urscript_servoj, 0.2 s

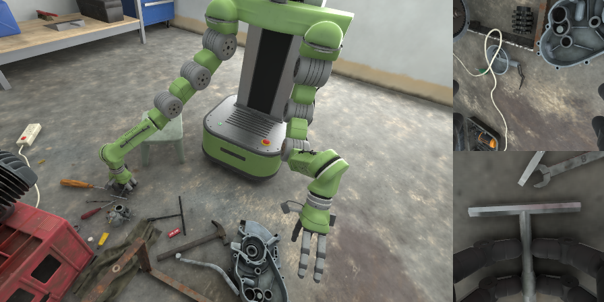R joints 22 47 -4 26 23 -81 77, 579 -393 -3, 0 0 -100, 26 -97 0, 6, tips 18 -12 130, 18 10 130, -18 13 131, -18 -13 131. L joints 20 12 36 84 44 -125 36, 615 392 323, 50 18 -85, -83 -16 -53, 126, tips 18 74 147, 18 -74 147, -18 -74 147, -18 74 147. Torso joints 22. Camera 941 249 907, -67 -27 -69, -46 88 11
servoj([0.3755, 0.8148, -0.0715, 0.4617, 0.4099, -1.4213, 1.3418]) # right
rq_move(244) # right
set_thumb([0.018, -0.012, 0.130]) # right
set_index([0.018, 0.010, 0.130]) # right
set_middle([-0.018, 0.013, 0.131]) # right
set_ring([-0.018, -0.013, 0.131]) # right
servoj([0.3494, 0.2177, 0.6202, 1.4744, 0.7631, -2.1772, 0.6270]) # left
rq_move(0) # left
set_thumb([0.018, 0.074, 0.147]) # left
set_index([0.018, -0.074, 0.147]) # left
set_middle([-0.018, -0.074, 0.147]) # left
set_ring([-0.018, 0.074, 0.147]) # left
set_torso([0.022])

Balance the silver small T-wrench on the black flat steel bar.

servoj([0.3754, 0.8155, -0.0736, 0.4599, 0.4091, -1.4187, 1.3410]) # right
rq_move(254) # right
set_thumb([0.018, -0.007, 0.128]) # right
set_index([0.018, 0.003, 0.127]) # right
set_middle([-0.018, 0.004, 0.126]) # right
set_ring([-0.018, -0.004, 0.126]) # right
